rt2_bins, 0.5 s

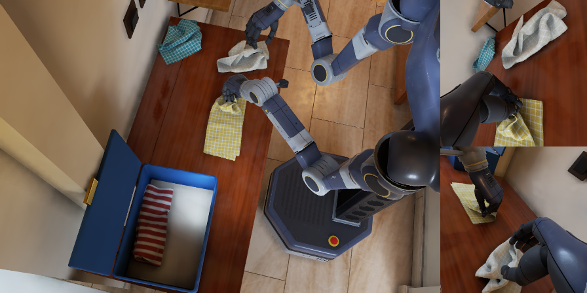R 431 -298 116, 1 25 -97, 75 63 18, 40, tips 15 19 125, 21 74 125, 4 74 125, -12 75 121, -27 77 109. L 476 -112 35, 14 11 -98, -59 81 0, 0, tips 14 -48 124, 22 -52 126, 2 -47 125, -12 -47 122, -28 -49 109. Base. Camera 401 558 1233, 7 -37 -93, -97 -23 2

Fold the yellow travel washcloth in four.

0 128 128 128 128 128 128 149 128 128 128 128 128 128 128 128 128 128 128 128 128 128 128 115 124 122 131 124 161 255 128 128 128 128 128 128 128 128 128 128 128 128 128 128 128 128 128 128
